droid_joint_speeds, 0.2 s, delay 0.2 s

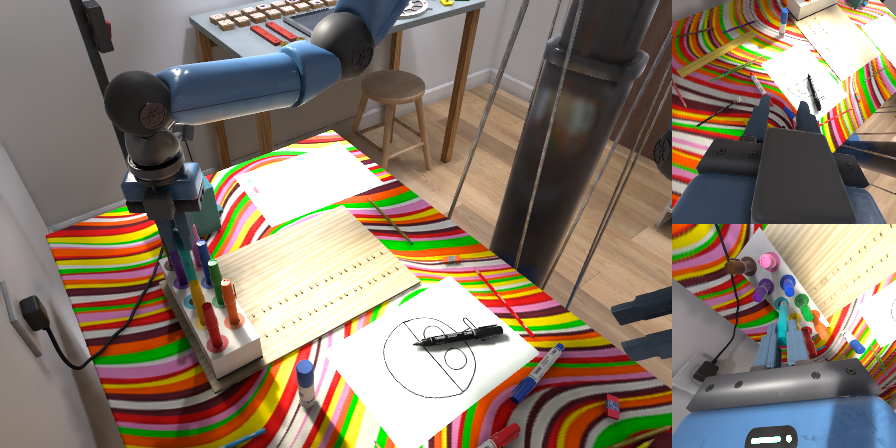R joints 9 40 60 0 -100 -52, 654 -306 206, -1 0 -100, -68 73 0, 14. L joints 35 -4 116 53 -108 -76, 428 254 241, 38 -66 -64, -86 -50 0, 40. Torso joints 751. Base. Camera 905 205 711, -57 -47 -67, -64 77 0

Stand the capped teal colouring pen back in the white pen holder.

[-0.01, 0.00, -0.01, 0.00, 0.01, 0.01, 0.95, 0.01, 0.01, -0.01, 0.00, -0.01, 0.00, 0.58, 0.000, 0.000, 0.000, 0.00]
